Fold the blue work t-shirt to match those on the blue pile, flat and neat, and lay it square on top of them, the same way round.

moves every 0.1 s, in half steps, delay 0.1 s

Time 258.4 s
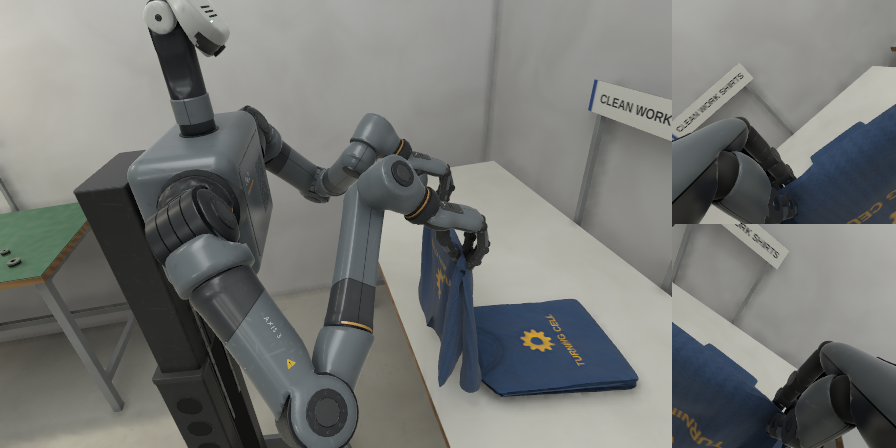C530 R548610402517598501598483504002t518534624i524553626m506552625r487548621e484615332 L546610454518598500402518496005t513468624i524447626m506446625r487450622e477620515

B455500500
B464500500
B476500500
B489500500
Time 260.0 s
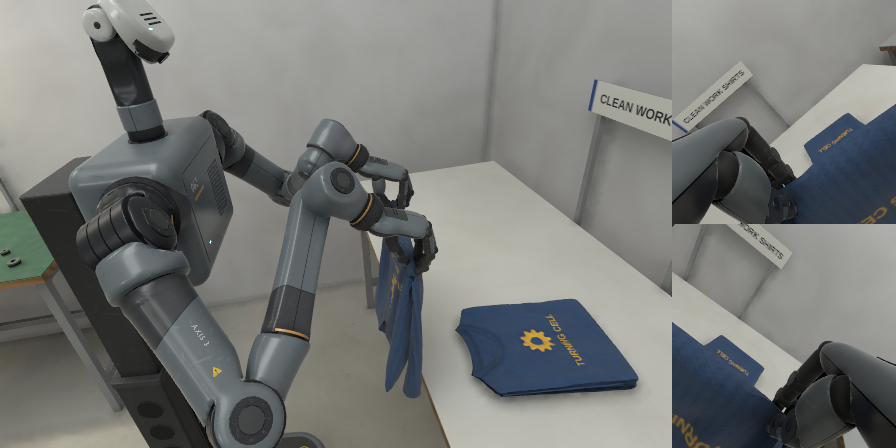C530 R528610401517599501598483504002t518534624i524553626m506552625r487548621e461615331 L527610453518598500402518496005t513468624i524447626m506446626r487450622e454620515

hold
hold
hold
hold
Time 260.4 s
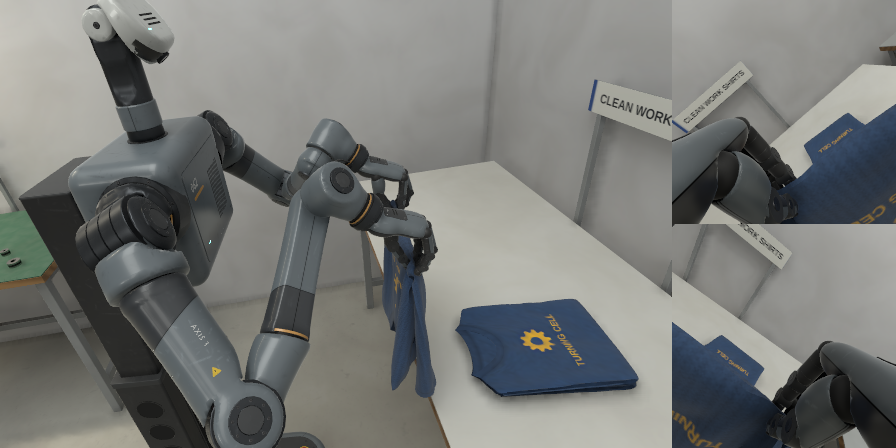C530 R528610401517599501598483504002t518534624i524553626m506552625r487548621e461615331 L527610453518598500402518496005t513468624i524447626m506446626r487450622e454620515

hold
hold
hold
hold
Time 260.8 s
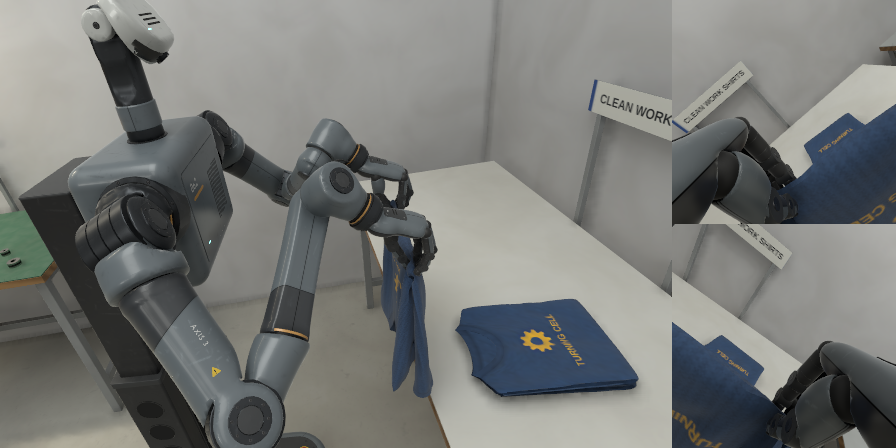C530 R528610401517598501598483504002t518534624i524553626m506552625r487548621e461615331 L526610453518598500402518496005t513468624i524447626m506446626r487450622e454620515

hold
hold
hold
hold
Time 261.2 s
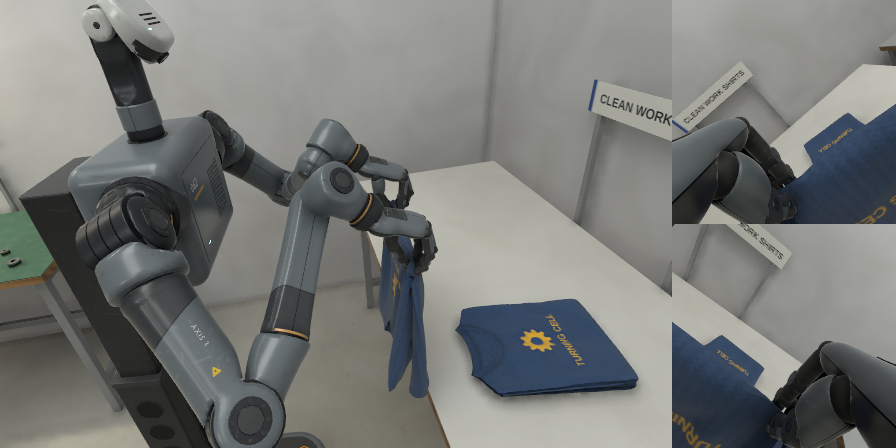C530 R528610401517599501598483504002t518534624i524553626m506552625r487548621e461615331 L526610453518598500402518496005t513468624i524447626m506446626r487450622e454620515

hold
hold
hold
hold
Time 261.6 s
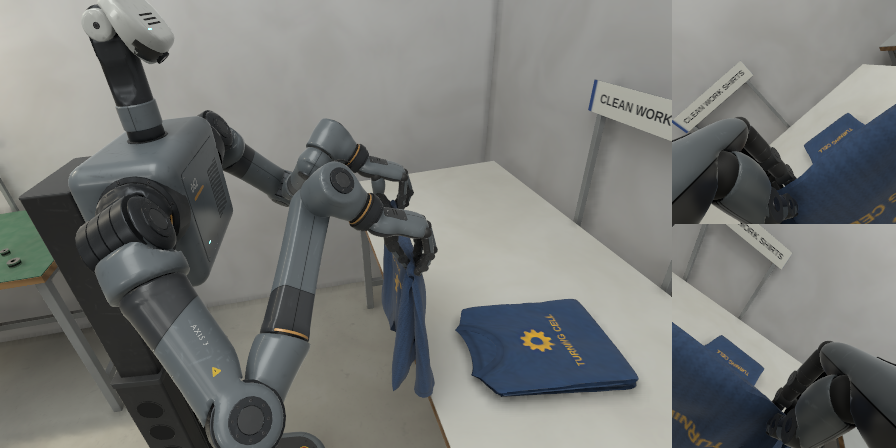C530 R528610401517599501598483504002t518534624i524553626m506552625r487548621e461615331 L526610453518598500402518496005t513468624i524447626m506446626r487450622e454620515

hold
hold
hold
hold
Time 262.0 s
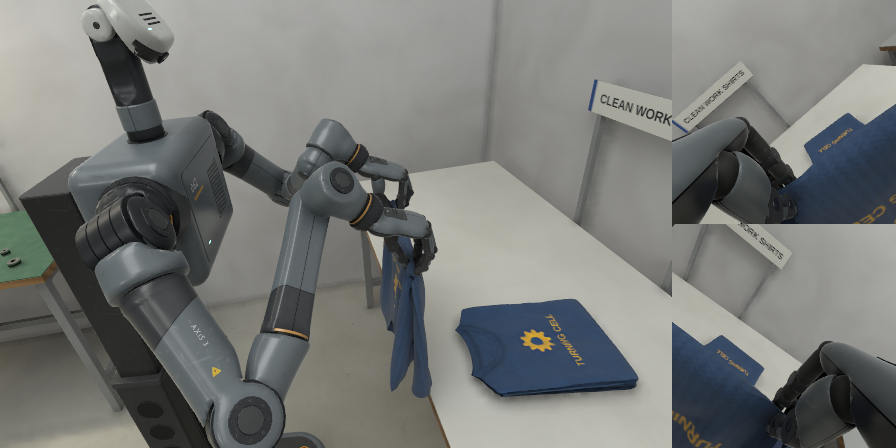C530 R528610401517599501598483504002t518534624i524553626m506552625r487548621e461615331 L526610453518598500402518496005t513468624i524447626m506446626r487450622e454620515

hold
hold
R490504498500500502500 L490504498
R482508495 L480508497500498502500
R476512495500498504500 L472512495500498504500
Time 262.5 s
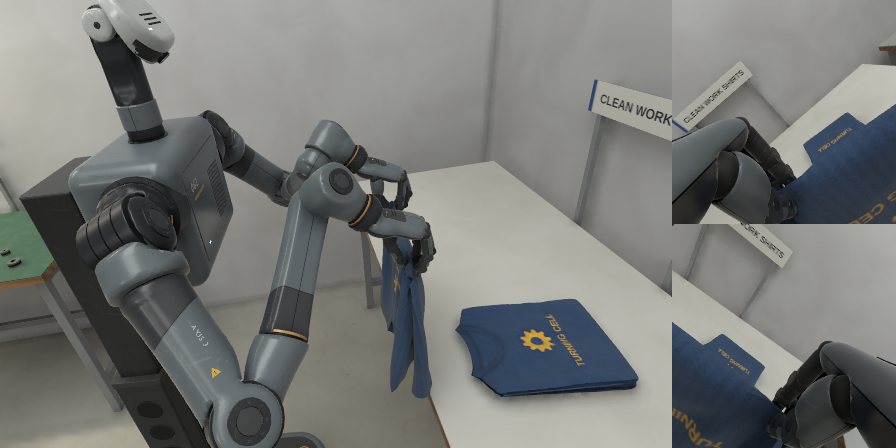C530 R527611401516599501599484504002t518534624i524553626m506552625r487548621e460616331 L525611453517598500402517496005t513468624i524447626m506446626r487450622e453620515

R474514495 L470514493500498504500
R476516495500498504500 L472516495500498506500
R478518495500496506500 L474518495500498506500
R480520495500496506500 L474520495500498506500
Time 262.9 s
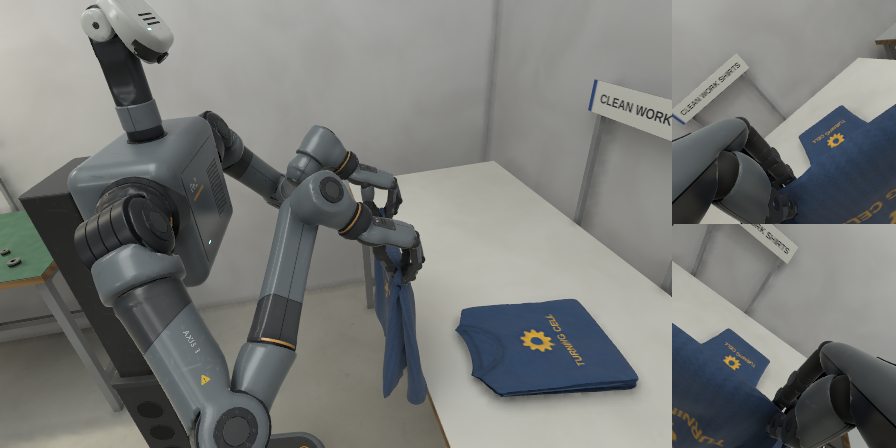C530 R522614400513599502599487506002t518534624i524553626m506552624r487548621e456617329 L519614452514599500401514495005t513468624i524447626m506446625r487450622e450622514

R480522495500498504500 L476522495500496506500
R482524495500498504500 L478524495
R486528493500498506500 L480528493500498504500
R490530496500498506500 L484530495500498506500
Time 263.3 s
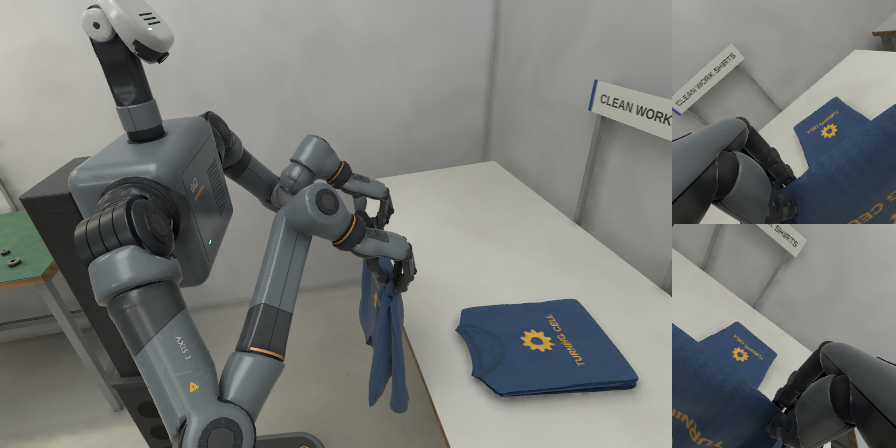C530 R518619399510600502599490508002t518534624i524553626m506552624r487548621e451618327 L514619451511599500401511493005t513468624i524447626m506446625r487450622e447624514

R492534496500496504500 L488534496500496506500
R494538496500496504500 L490538496500496504500
R496540496500498504500 L490540496500498504500
R496542498500498504500 L490542498500498504500
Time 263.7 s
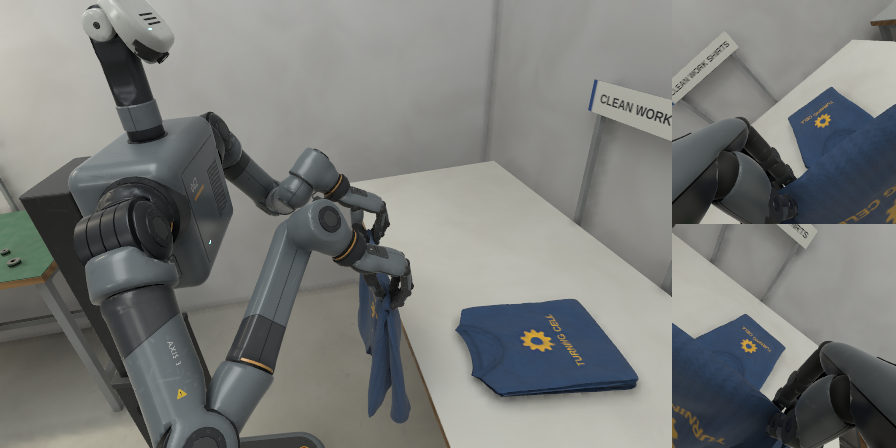C530 R516628398506600502599494510002t518534624i524553626m506552624r487548621e446619325 L511627450507600500401507490005t513468624i524448626m506446625r487450622e442626514

R496544498500498504500 L492546498500496504500e482502507
R500546498500498504500 L496546498
R502546498500498504500 L500546498500498504500
R502546498 L500546498
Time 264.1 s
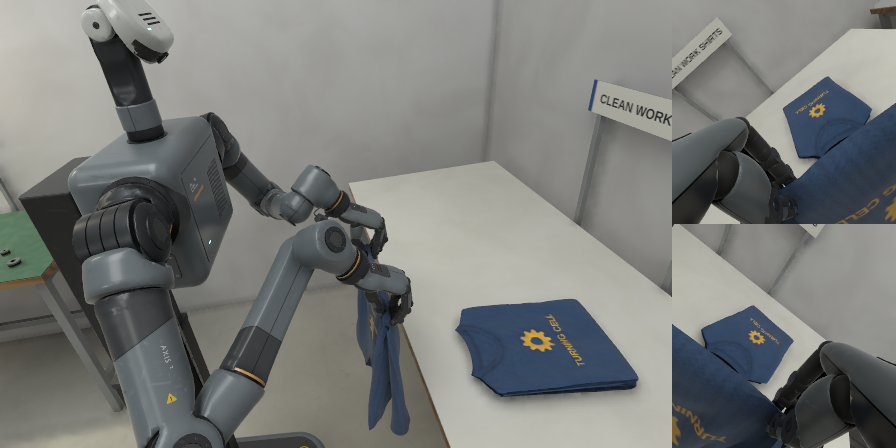C530 R516638397503600501599497512002t518534624i524553626m506552624r487548621e441620324 L510637449504600500401504488005t513468624i524448626m506446625r487450622e438626516

R500546500500498502500e486498493 L498546498
R500548500 L498546500498498502500
R500546500500498502500 L498548500
R500548500 L498548500500500502500
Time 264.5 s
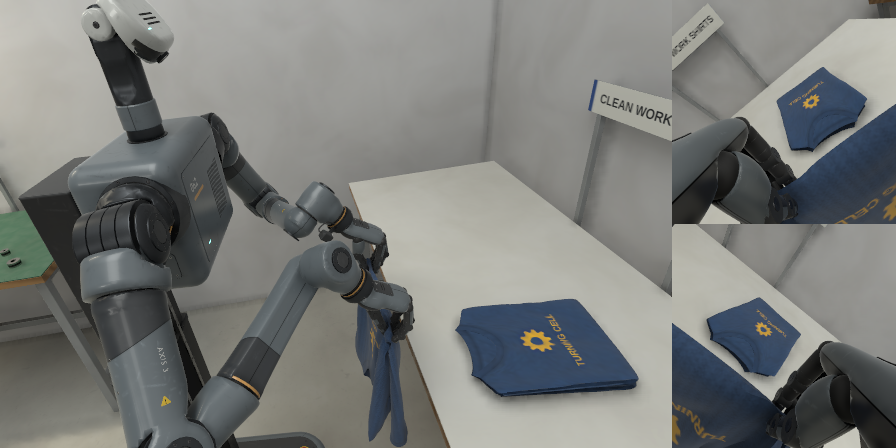C530 R516648397501600501599499513002t519534624i524553626m506552624r487548621e438620323 L510648449502600500401502487005t513468624i524448626m506446625r487450622e434627516

R502548500 L500548498500500502500
R500548500 L500550498
R500548500500500500500 L498548500e490500506
R500548500 L498548500
